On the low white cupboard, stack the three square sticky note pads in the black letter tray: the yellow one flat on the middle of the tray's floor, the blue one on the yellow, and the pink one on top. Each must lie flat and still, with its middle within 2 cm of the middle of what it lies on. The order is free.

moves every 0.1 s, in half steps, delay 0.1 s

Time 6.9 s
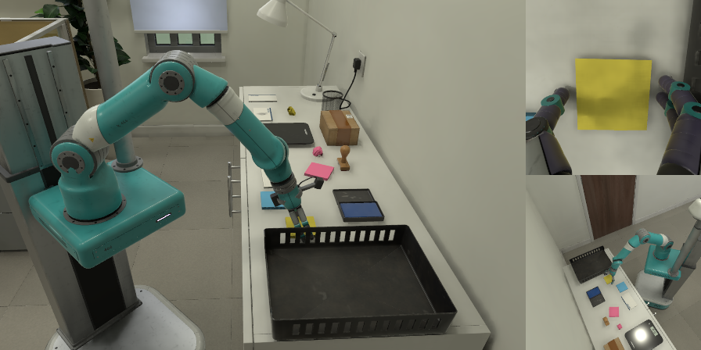C532 R527662444538592501512496401087t500448622i510549623m490550623e456566445

Ri500496500m500495500
Ri500496500m500495500
Rt500501501i500496500
Rt500499501i500496500m500495500
Ri500496499m500495500
Rt500499500i500496500m500494500
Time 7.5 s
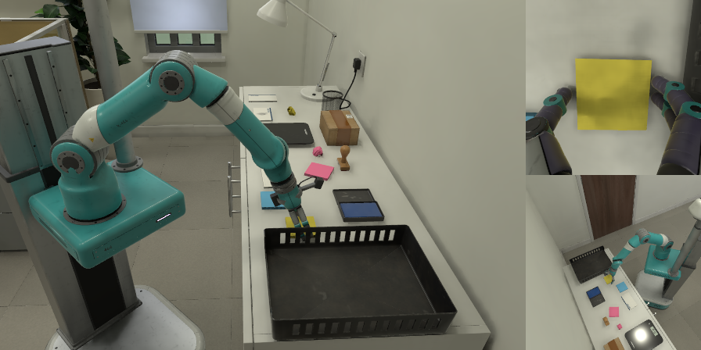C532 R527662444538592501512496401079t500450622i510542623m490545623e456566444

Ri500495500m500494500
Ri500494500m500494500
Rm500494500
Ri500495500m500494500
Ri500495500m500494500
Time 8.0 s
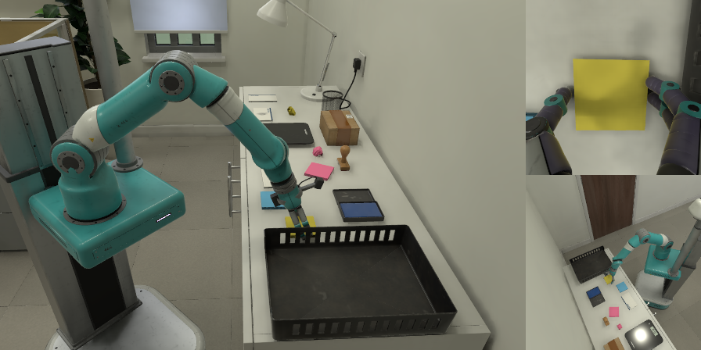C532 R527662444538592500512495401076t500449622i510537623m490541623e456566445

Ri500495500m500494501
Ri500495500m500494501
Ri500495500
Ri500495500
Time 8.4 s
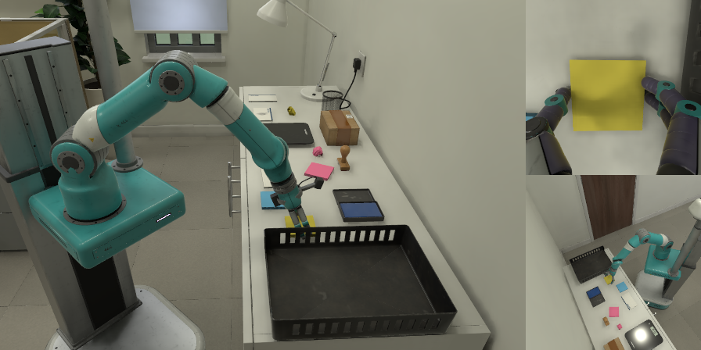C532 R527662444539592500511495401073t500449622i510533623m490539623e456566445

R499504502i500495500
Ri500500501
Rm500495500
Rt500510500i500498500m500498500
Rt500517500i500493499m500493500
Rt500522500i500488498m500489499
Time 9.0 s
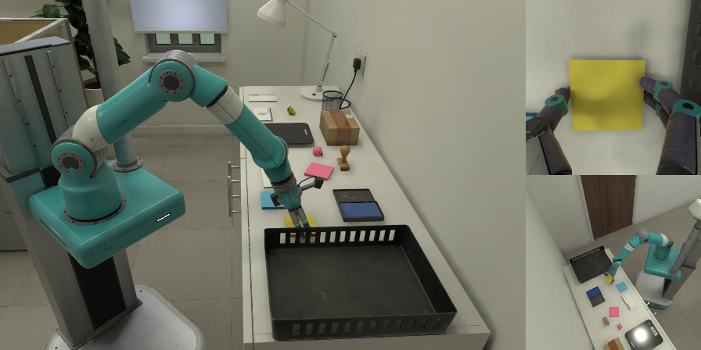C532 R527662444539592500512495401070t500451622i510532623m490538623e456565445

R500498500t500521500i500484498m500486499
R500488500t500519500i500483497m500485499
R500472500
R499452502
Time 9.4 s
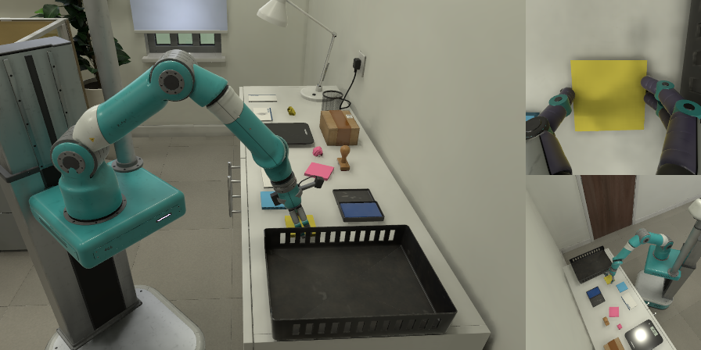C532 R527661444538592500512495401068t500453622i510534624m490538623e455565445

R500440500
R500434500
R498440499
R500454500
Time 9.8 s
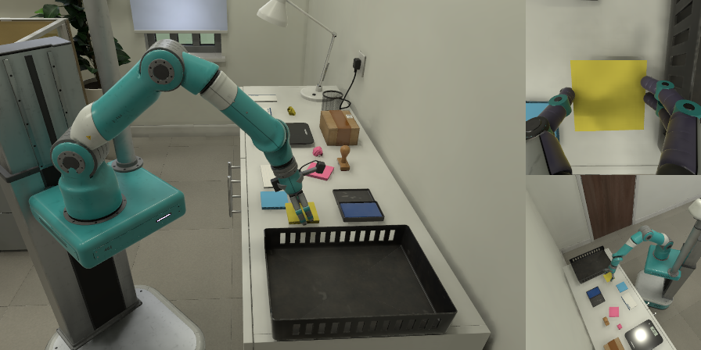C532 R527649444538592500511495401068t500453622i510534623m490538623e451559445

R500472500
hold
hold
hold
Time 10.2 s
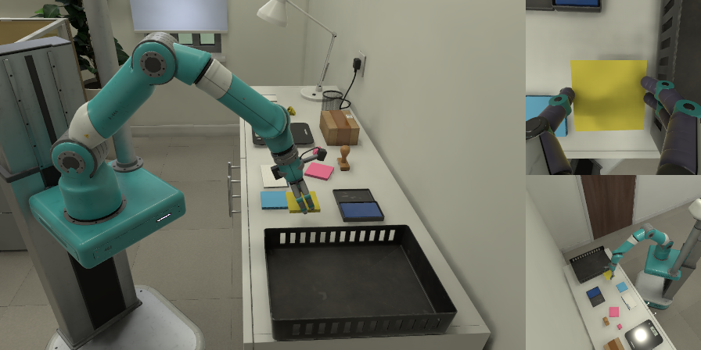C532 R527642444538592500511495401068t500453622i510534623m490538623e448557445

R502486490
R506470474
R516464446
R523468419500502500500
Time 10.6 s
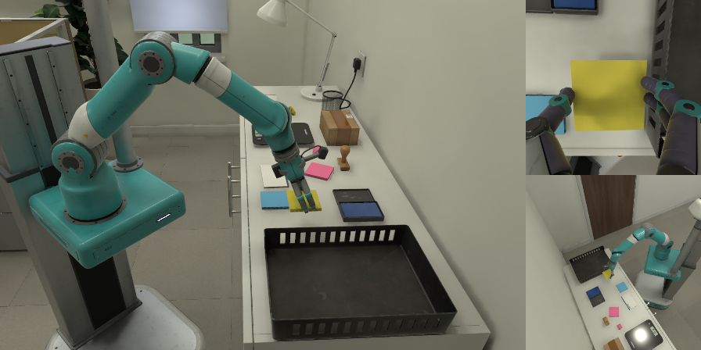C532 R528638440538592500512495401068t500453622i510533623m490538623e448556442

R528482403
R532494398
R534508399
R533520401500502500500
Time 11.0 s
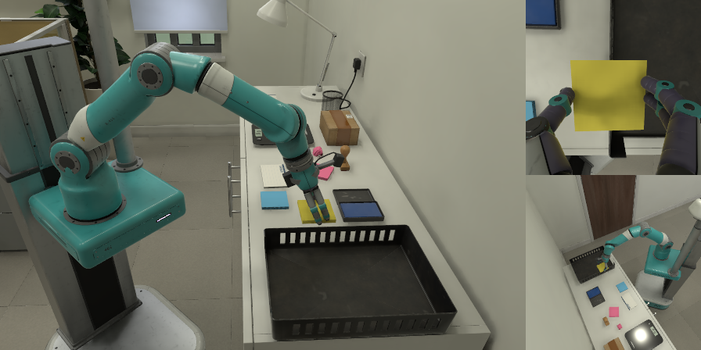C532 R534635420538593500511496401068t500453622i510533623m490538623e453563432

R535536406
R536552415
R534568430
R531578446
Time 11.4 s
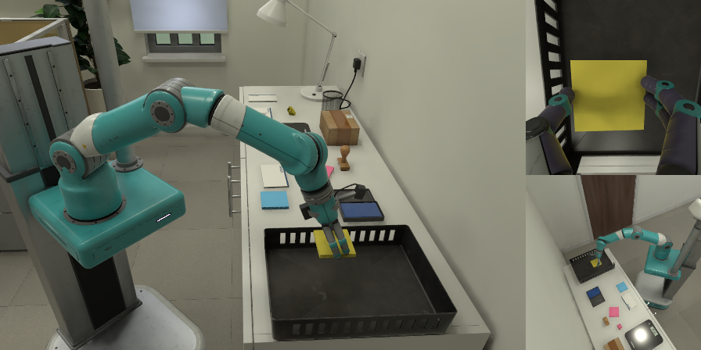C532 R541642402537593500510496401068t500453622i510533623m490538623e459576424

R525572467
R518560484
R511540494
R507526499
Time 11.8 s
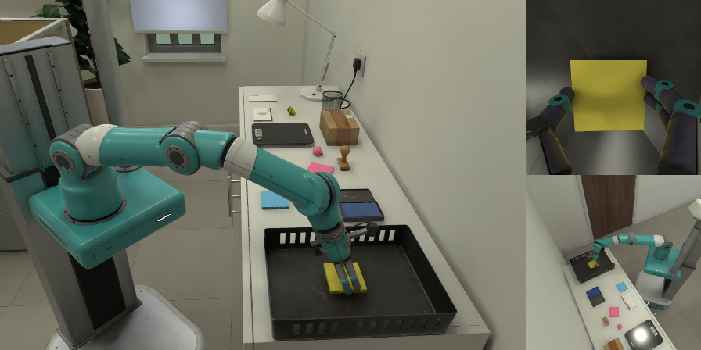C532 R546658394537593500510496401068t500453622i510533623m490538623e465597418

R504512500
hold
hold
R500500500
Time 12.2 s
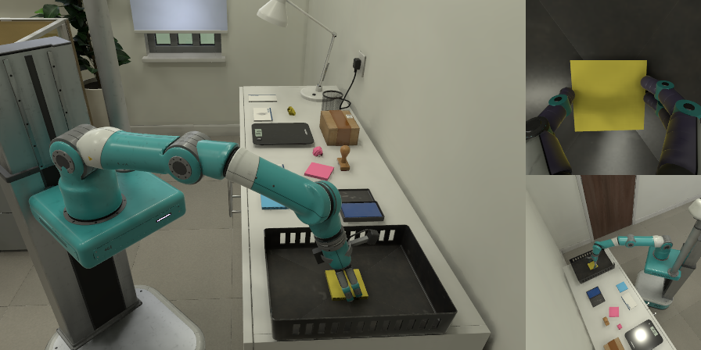C532 R547660394538593500510496401068t500453622i510533623m490538623e465599418

Rt500514500i500487498m500489499
Rt500505501i500496500m500496500
Rt500499500i500501500m500501500
Rt500498500i500502500m500502500
Rt500497500i500504500m500503500
Rt500496500i500505500m500504500
Rt500491499i500520499m500512500
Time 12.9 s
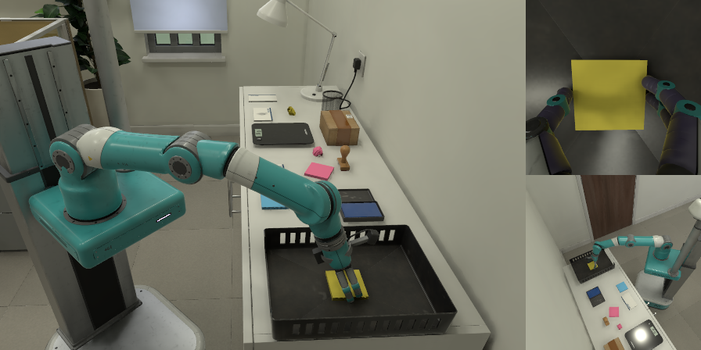C532 R547660394538592500510496401073t500450622i510535623m490541623e465598418

Rt500496500i500517499
Rt500499500i500512499m500508500
hold
Rt500502500
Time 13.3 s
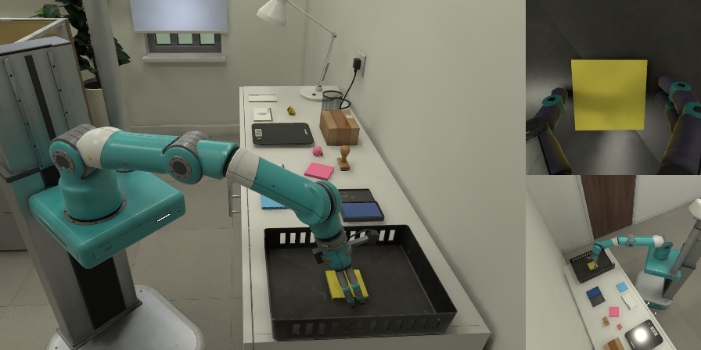C532 R547660394538592500510496401090t500447622i510552623m490551623e465598418

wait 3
R499488502
R498472504
R492450514
R485434526
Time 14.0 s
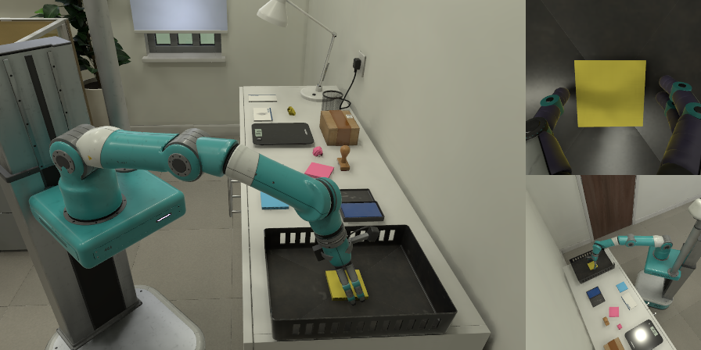C532 R547656395538592500510496401090t500447622i510552623m490551623e464593419

R474428547
R467434564
R459446576
R456458584
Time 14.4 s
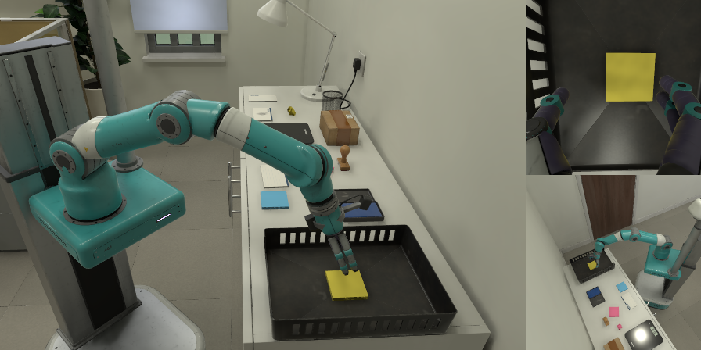C532 R541642406539592500510495401090t500447622i510552623m490551623e457571427

R454468589
R453476591
R452484593
R452490593499498502500
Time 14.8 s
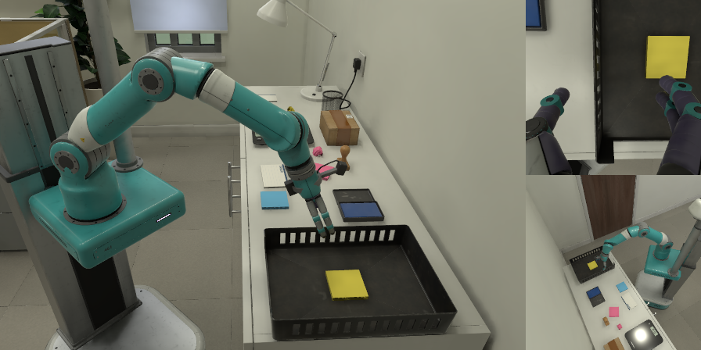C532 R531635425539592499510495401090t500447622i510552623m490551623e448557437

R452496593
R452502593
R454508594502498501500
R456512594
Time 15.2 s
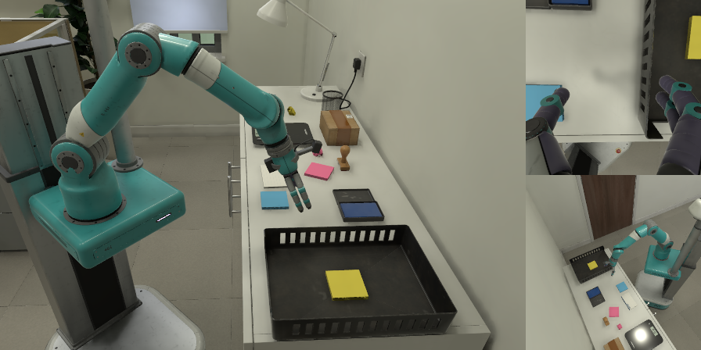C532 R522635442539592499511494401090t500447622i510552623m490551623e442551444

R458520591
R458528589
R463540582
R472548573
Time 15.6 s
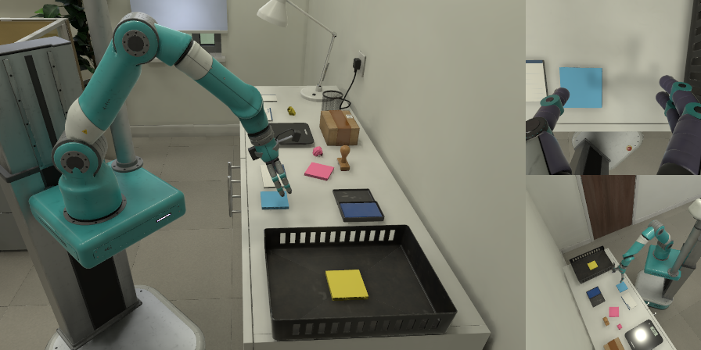C532 R511640464539592500511495401090t500447622i510552623m490551623e437549455

R484548549
R494542526
R499524508
R499508502
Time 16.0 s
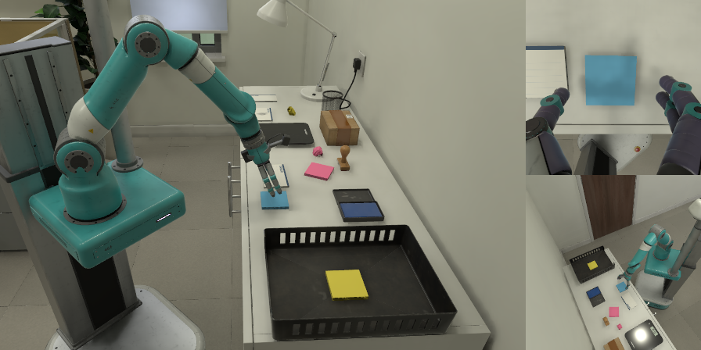C532 R508650473538592500511495401090t500447622i510552623m490551623e441552459

hold
hold
R504516500
R506534500
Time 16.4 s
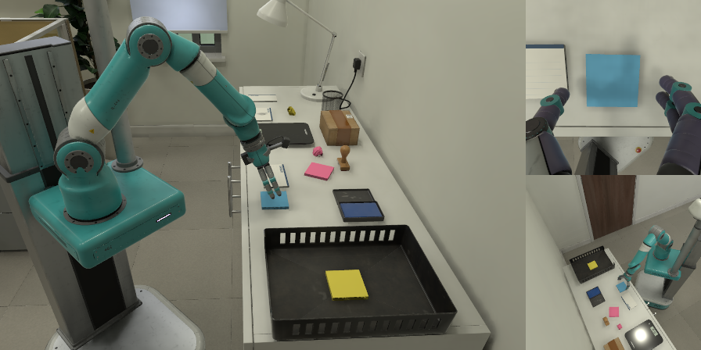C532 R508650473538592500511495401090t500447622i510552623m490551623e441553459

R509546499
R509550499
R506538500
R504524500
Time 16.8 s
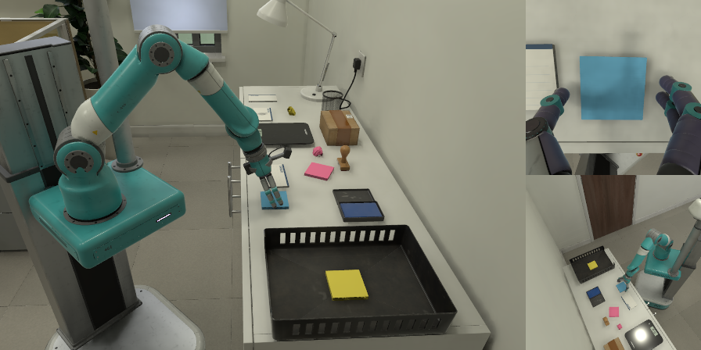C532 R510659473538592500511495401090t500447622i510552623m490551623e446557461

hold
hold
Rt500501501
hold
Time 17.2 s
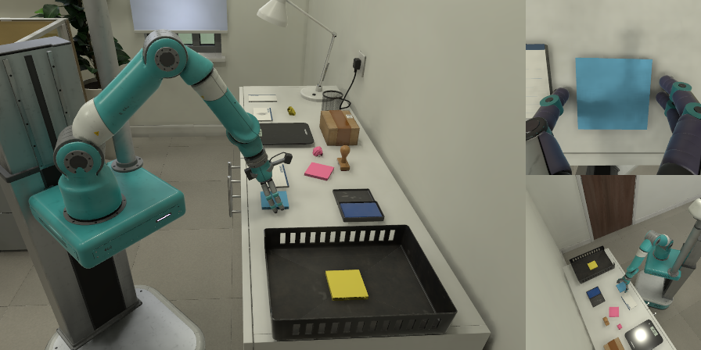C532 R510662473538592501511496401090t500447622i510552623m490551623e448559461

Rt500505501i500495501m500496500
Ri500494500
Rt500505500m500495500
R501504498t500505500i500495500m500495500
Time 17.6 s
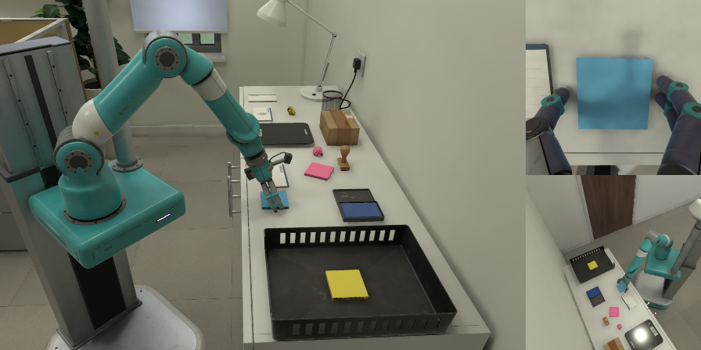C532 R510662474539592501511496401086t500448622i510548623m490549623e448559461

Ri500495500m500495500
Rt500505500i500494500m500494500
Rt500506500i500495500
Ri500495500m500494500
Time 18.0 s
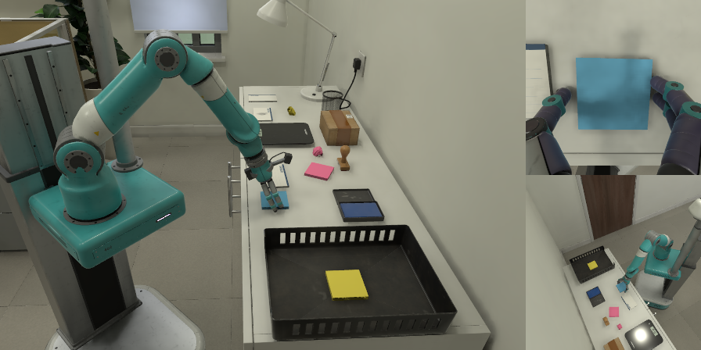C532 R510662474539592501511496401081t500450621i510542623m490547623e448559461

Rt500506501i500494501m500493501
Rt500506501i500495500
Ri500495500m500493501
Rt500506501i500495500
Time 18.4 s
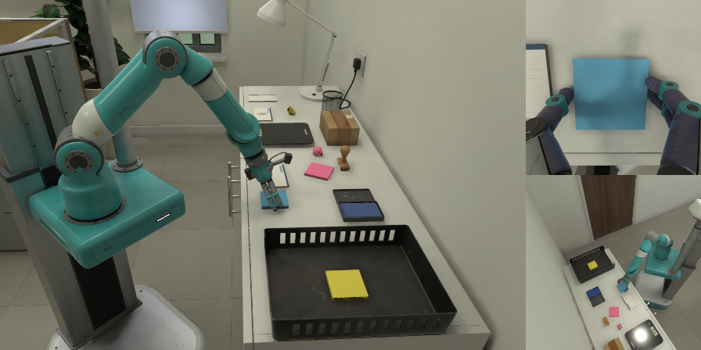C532 R510662473539592500511495401073t500453622i510537623m490544623e448559461

Rt500501500i500495500
Ri500495500
Ri500495500m500495500
Ri500495500m500495500
Ri500495500m500499500
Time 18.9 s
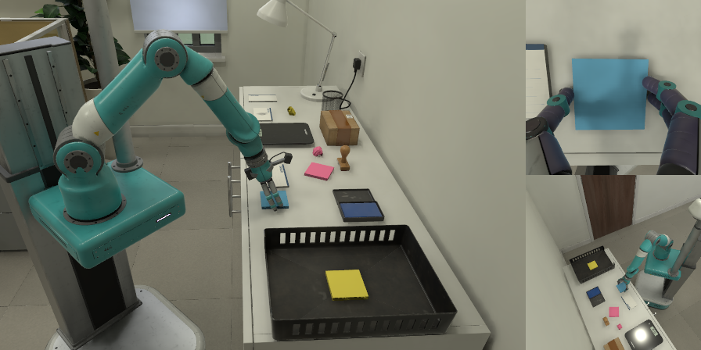C532 R510662473539592500511495401072t500452622i510535623m490543623e448559461

hold
Rt500505500i500499500m500498500
Rt500511501i500495500m500494501
Rt500517500i500490499m500489500
Rt500521500i500486499m500486500
R500502500t500519499i500485498
R500492500t500519499i500484498m500486499
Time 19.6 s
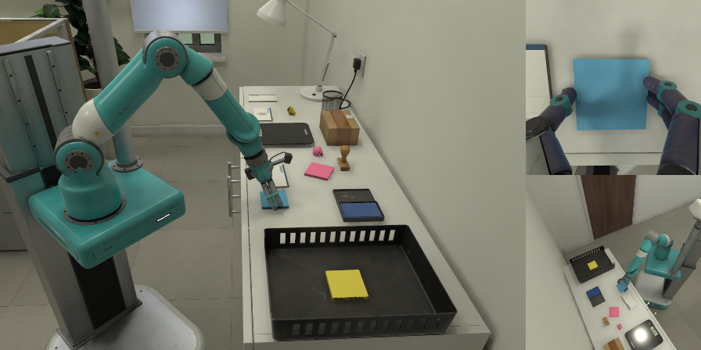C532 R510662473539592500511495401068t500456622i510536623m490541623e448559461

R501478498
R502454496
R500440494
R503446493
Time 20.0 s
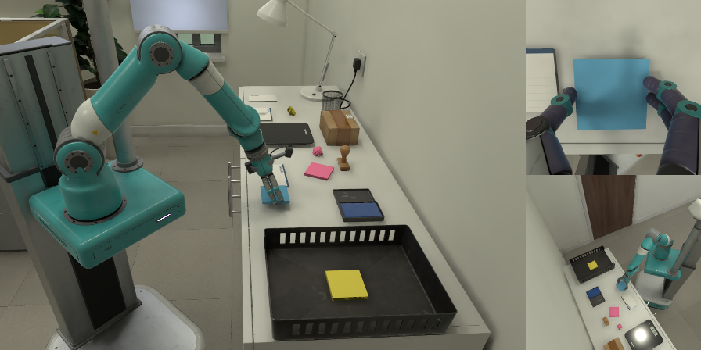C532 R510655473538592500511495401068t500456622i510536623m490540623e445556460

R504460491
R502480494
R501494498
hold
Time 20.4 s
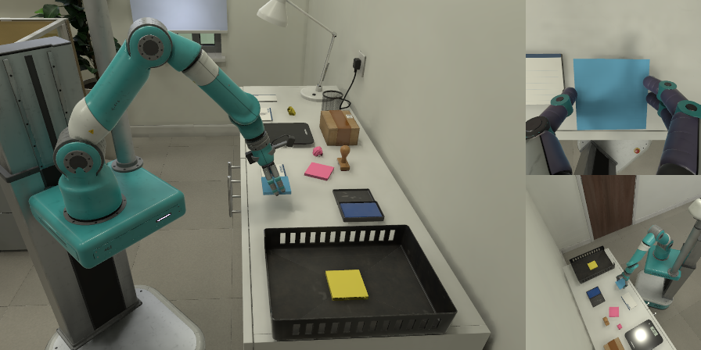C532 R511648472538592500511495401068t500456622i510536623m490540623e441552458

R500500500
R501496498
R502486490
R507476477
R518468453
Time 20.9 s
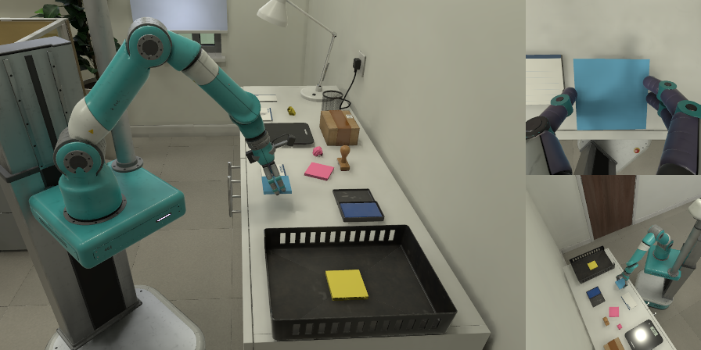C532 R511647471538592500511495401068t500456622i510536623m490540623e441552457

R528466429
R532470414
R534476408
R537482407
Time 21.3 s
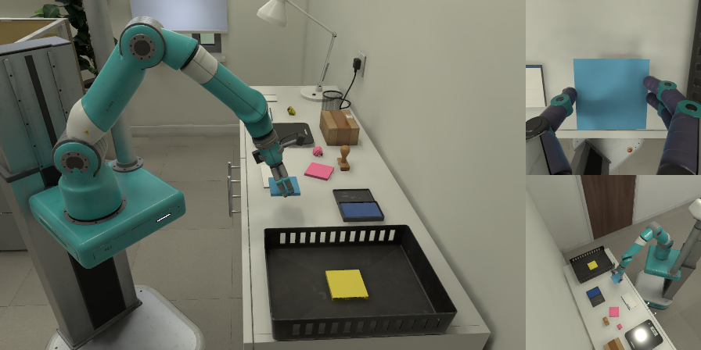C532 R517639455538592500511496401068t500456622i510536623m490540623e441551448

R538484405
R538490405
R539494408
R539500408498502499500
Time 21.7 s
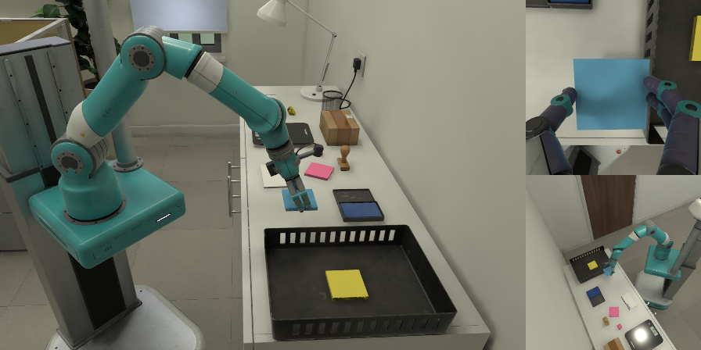C532 R525637437538592501512496401068t500456622i510536623m490540623e445554441

R539506408
R540512406
R541518409
R541530413
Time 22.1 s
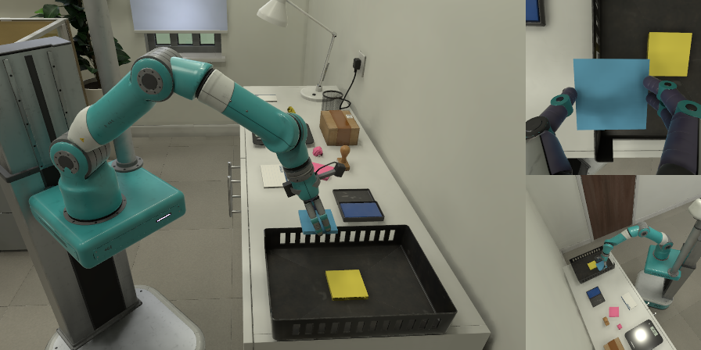C532 R533638417538593500511496401068t500456622i510536623m490540623e452563432

R542540420
R540554430
R536562446
R528558464
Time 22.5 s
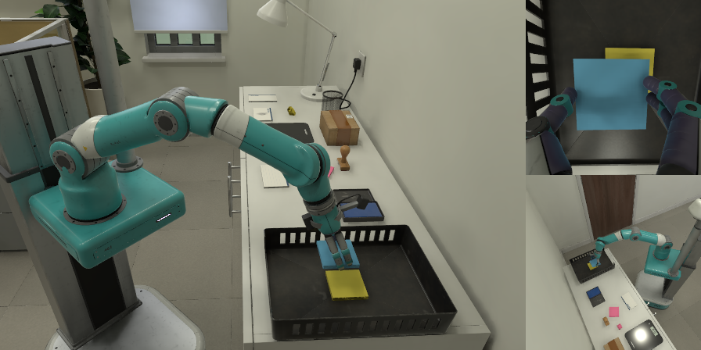C532 R542646400538593500511496401068t500456622i510536623m490540623e460580422

R519550482
R509536493
R507522499
R504510500
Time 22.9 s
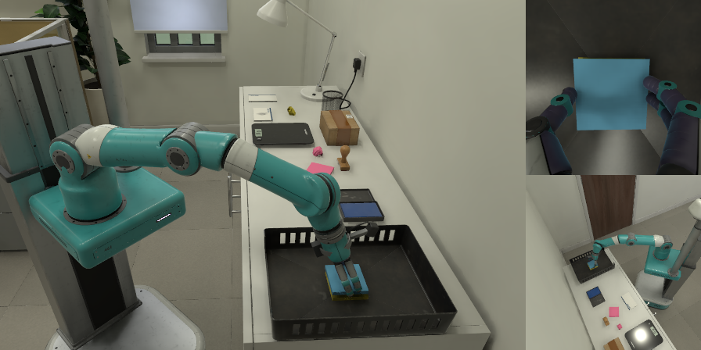C532 R546657395538593500511495401068t500456622i510536623m490540623e464594419

hold
hold
hold
Rt500509500i500492499m500493500
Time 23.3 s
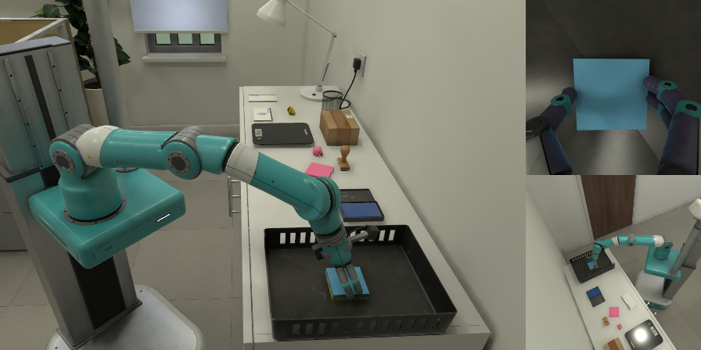C532 R547658395538592500511495401068t500456622i510536623m490540623e465596419

Rt500499500i500499500m500500501
Rt500498500i500502500m500502500
Rt500497500i500503500m500503500
Rt500497500i500505500m500503500
Rt500494500i500512500m500507500
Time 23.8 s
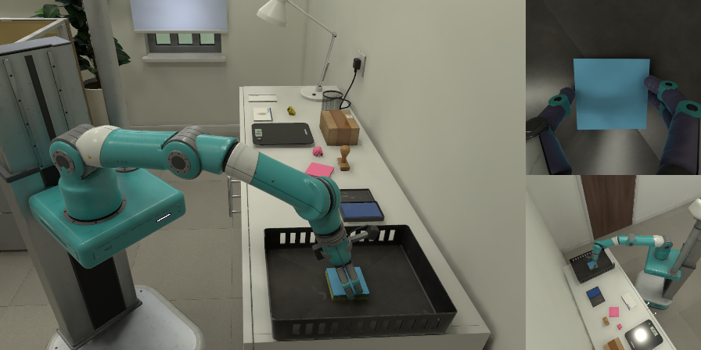C532 R547658395538592500511495401073t500453622i510537623m490543623e465596419

Rt500494500i500513500m500508500
hold
Rt500498500
hold
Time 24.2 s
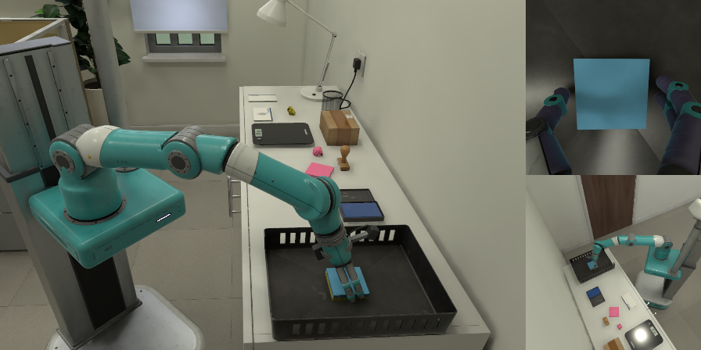C532 R547658395538592500511495401089t500447622i510551623m490551623e465596419

hold
Ri500501500
hold
Rt500501500
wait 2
R499486502
R500470506
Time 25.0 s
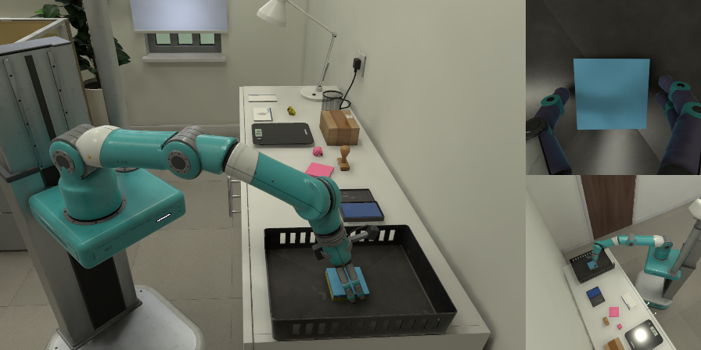C532 R547658395538592500511495401089t500448622i510551623m490551623e465596419

R499452519500498500500
R498438536502494501500
R497434559503488499500
R495440578501482498500
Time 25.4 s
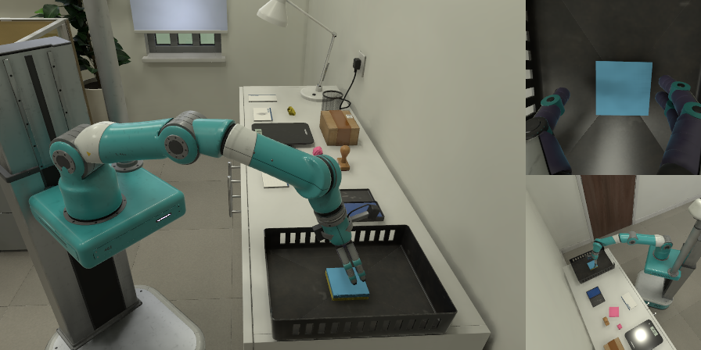C532 R547647400539592501514496401089t500448622i510551623m490551623e463589421

R496452592502478496500
R496462598502478496500
R495472600503478499500
R494478602503478499500
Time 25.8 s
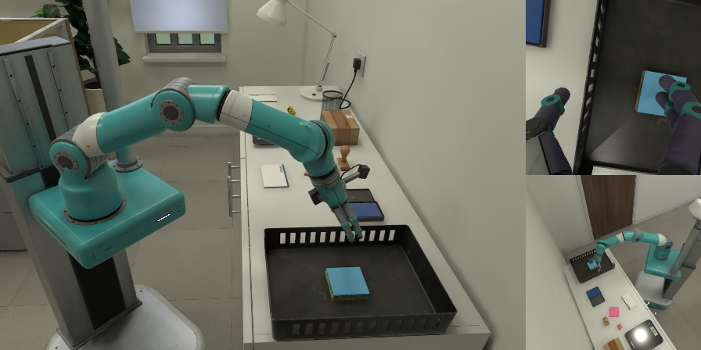C532 R545636423540591509531496405089t500448622i510551623m490551623e459573432

R496486602503478497500
R498488603502478496500
R496492602502478496500
R495498604503478497500
